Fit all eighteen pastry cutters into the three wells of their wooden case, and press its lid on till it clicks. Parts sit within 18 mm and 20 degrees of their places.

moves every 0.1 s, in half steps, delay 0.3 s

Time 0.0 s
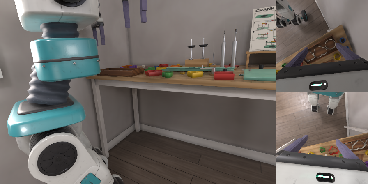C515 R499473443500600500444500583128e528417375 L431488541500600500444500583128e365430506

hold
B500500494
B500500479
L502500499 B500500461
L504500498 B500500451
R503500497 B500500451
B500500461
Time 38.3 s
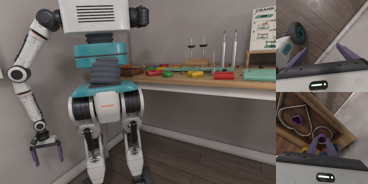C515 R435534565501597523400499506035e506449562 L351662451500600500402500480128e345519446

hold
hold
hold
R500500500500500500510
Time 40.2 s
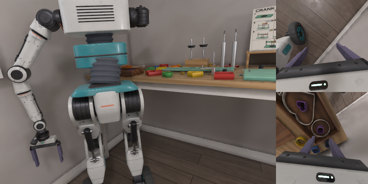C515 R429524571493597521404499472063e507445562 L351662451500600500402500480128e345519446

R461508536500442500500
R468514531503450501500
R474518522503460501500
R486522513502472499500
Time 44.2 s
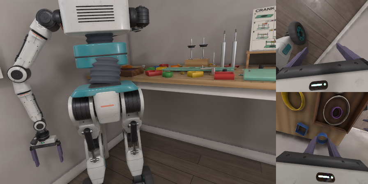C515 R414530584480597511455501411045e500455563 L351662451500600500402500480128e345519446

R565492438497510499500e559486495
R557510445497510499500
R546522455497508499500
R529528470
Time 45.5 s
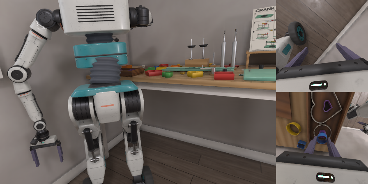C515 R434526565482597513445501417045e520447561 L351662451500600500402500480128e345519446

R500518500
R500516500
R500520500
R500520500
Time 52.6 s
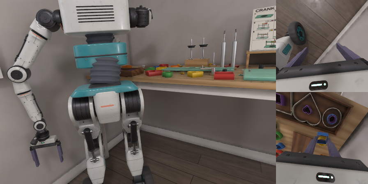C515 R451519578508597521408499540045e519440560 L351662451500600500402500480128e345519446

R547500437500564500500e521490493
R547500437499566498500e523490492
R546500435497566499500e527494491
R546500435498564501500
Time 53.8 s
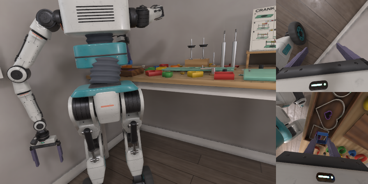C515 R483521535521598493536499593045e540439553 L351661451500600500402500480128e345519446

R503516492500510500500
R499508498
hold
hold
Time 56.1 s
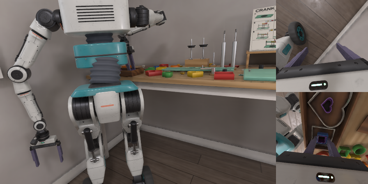C515 R486537530519597487556500583045e543448554 L351662451500600500402500480128e345519446

hold
R500490500
R500472500
R511456506500500500520
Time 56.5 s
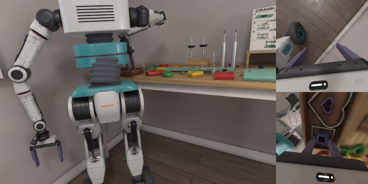C515 R486537530519597487556500583053e543448554 L351662451500600500402500480128e345519446

R533444516
R558450525498498501500
R580470536e590498429
R594488543e589512419
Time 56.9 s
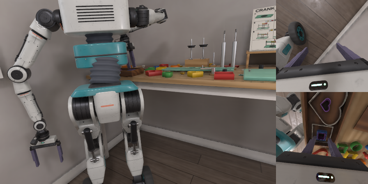C515 R488530531519597488556500583055e545445552 L351662451500600500402500480128e345519446

R597498544e580522416
R588508539
R576514535501498497500
R557520526
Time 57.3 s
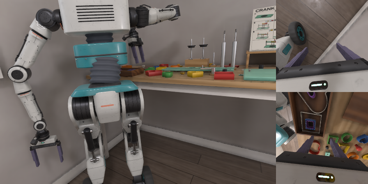C515 R506524539518598487556501583073e564444537 L351662451500600500402500480128e346519446

R535524516
R517520508
R506512504
R501506502
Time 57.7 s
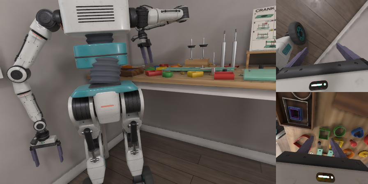C515 R519526545518597487555501583073e575450523 L351661451500600500402500480128e345519446

hold
hold
hold
R499510498
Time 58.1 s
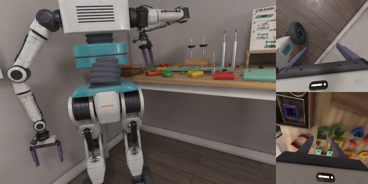C515 R521529546519597487555501584073e575451522 L351662451500600500402500480128e345519446

R497520499
R498528501
R498530501
R500528500
R500524500
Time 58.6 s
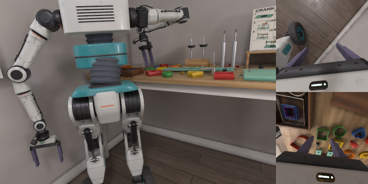C515 R521532546519597487555500584073e575452523 L351662451500600500402500480128e345519446

R500518500
R500512500
R500506500
hold
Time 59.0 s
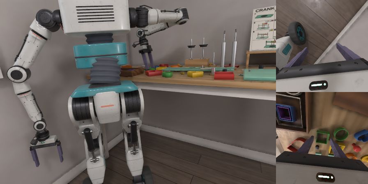C515 R521538546519597487555500584073e574453524 L351662451500600500402500480128e345519446

hold
R500500500501500502477
hold
hold
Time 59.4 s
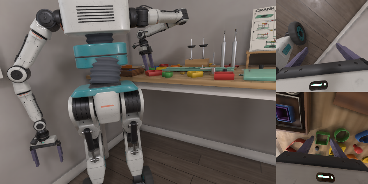C515 R521539546519597487555500584073e574453525 L351662451500600500402500480128e345519446

hold
hold
hold
R500500500500500500494
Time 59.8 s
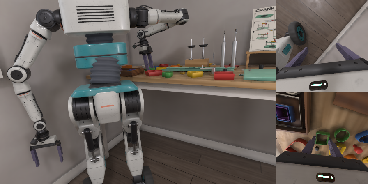C515 R521539546518598488555500584055e574454524 L351662451500600500402500480128e345519446

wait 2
R500484500500500500505
R500466500
R494444496
R483430492499502498500e494474507
R462432481
R440444471
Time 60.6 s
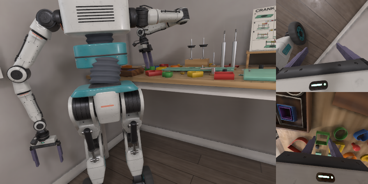C515 R521534546518598488555500584055e575453523 L351662451500600500402500480128e345519446

R423464463
R416482460
R414498460e426468572
R416506462e418468567
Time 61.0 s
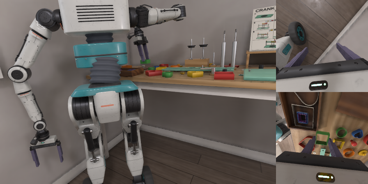C515 R513522542519598488556500583055e571447528 L351662451500600500402500480128e346519446

R430514467
R443520474
R464526483
R481524491
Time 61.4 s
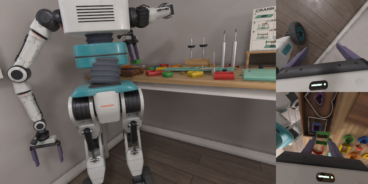C515 R493520533520597488555499583055e555439544 L351662451500600500402500480128e345519446

R492516497500500500500
R498510501
hold
hold
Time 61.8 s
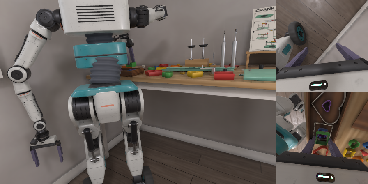C515 R486525530519597487556500583055e545440551 L351661451500600500402500480128e345519446

hold
R500514500501500502500
R499526503
R498526501499500503500
R500518500
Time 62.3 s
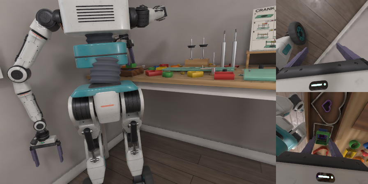C515 R486526530519597487556500583055e544441552 L351662451500600500402500480128e345519446

R500516500
R500520500
R500520500
R500520500
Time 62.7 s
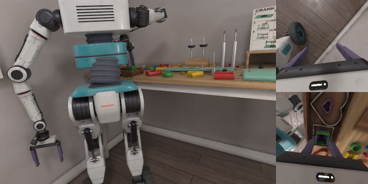C515 R486531530518598487556501583055e544444552 L351662451500600500402500480128e345519446

R500516500
R500512500
R500506500
hold
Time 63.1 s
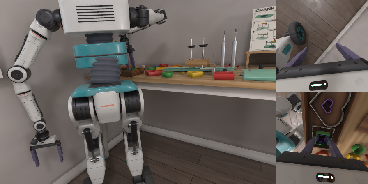C515 R486535530518598487556501583055e544446553 L351662451500600500402500480128e345519446

R500500500
hold
R500500500500500500510
R500500500500500500508
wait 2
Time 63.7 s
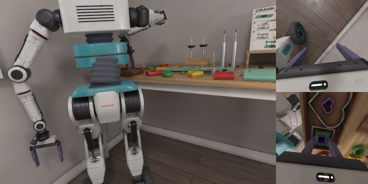C515 R486537530518598487556501583055e544447553 L351662451500600500402500480128e345519446

R500498500
R500484500
R503466503500502500500
R513450514503508501500
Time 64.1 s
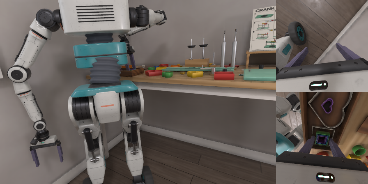C515 R486537530518598487556501583063e544447553 L351662451500600500402500480128e345519446

R525442528503516503500e553470460
R543456549504522505500e572482444
R558476565504528505500
R566490574504532505500
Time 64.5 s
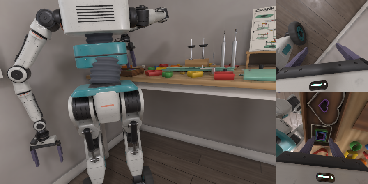C515 R487530531517598488558500582063e547444551 L351662451500600500402500480128e345519446

R567498576506532504500
R567502576508530503500
R567502576507530501500
R567500576507530501500
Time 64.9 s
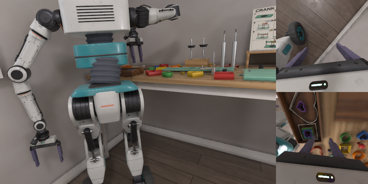C515 R498523544510599488573501568063e564444537 L351662451500600500402500480128e345519446

R568500578508530503500
R568500578508532503500
R567502576509532501500
R564504575509530501500e502498495
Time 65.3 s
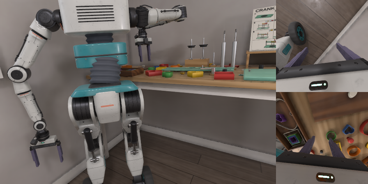C515 R515523563504600491589501547063e572448527 L351662451500600500402500480128e345519446

R561508572509528501500
R553512562508524499500
R543520549506520500500
R527522532506514500500
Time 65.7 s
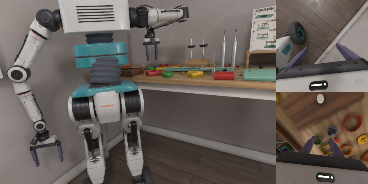C515 R529524580500600496597501524063e575450523 L351662451500600500402500480128e345519446

R513522516504508498500
R505516507
R502510504
hold
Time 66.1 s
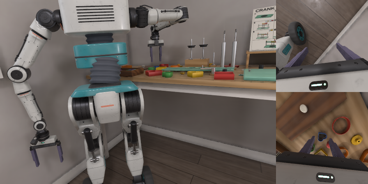C515 R537528589499600500599501511063e574451524 L351661451500600500402500480128e345519446

hold
hold
R500508500
R500518500
R497526499
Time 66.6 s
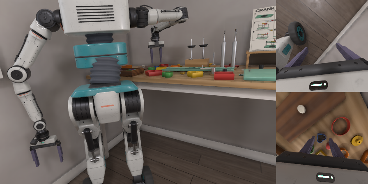C515 R538530590500600500599500510063e574451525 L351662451500600500402500480128e345519446

R498530501
R500528500
R500524500
R500520500
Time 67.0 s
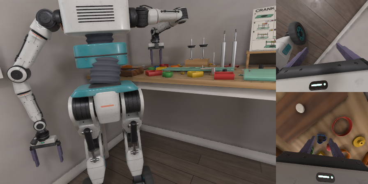C515 R538534589500600500599500510063e574452525 L351662451500600500402500480128e345519446

R500514500
hold
hold
R500500500500500500479
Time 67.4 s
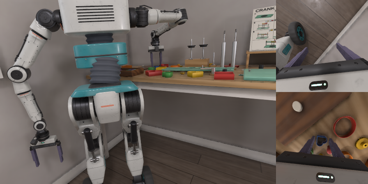C515 R538539590500600500599500510063e573453526 L351662451500600500402500480128e345519446

hold
hold
hold
hold
hold
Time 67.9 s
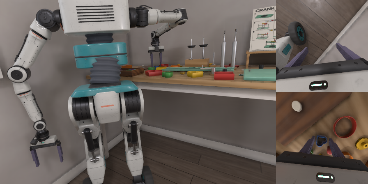C515 R538540590500600500599500511061e573453526 L351662451500600500402500480128e345519446

hold
R500500500500500500493
R500500500500500500504
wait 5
R500484500500500500505
R499462498500498500500
R491440493500488500500
R476428489500478500500
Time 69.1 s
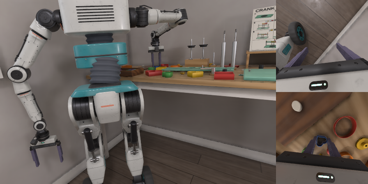C515 R538540590500600500599500511047e573453526 L351662451500600500402500480128e345519446

R453434476500466500500e496476502
R431448464498456501500e494478507
R417466457498450501500e489486515
R411484453497448499500e484490524
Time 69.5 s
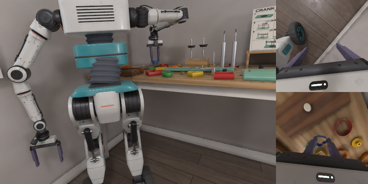C515 R534526588500600501597500522047e574451524 L351661451500600500402500480128e345519446

R408494452500448500500e479486528
R408498452498448501500e476482532
R408500452499448503500
R408500452499448503500
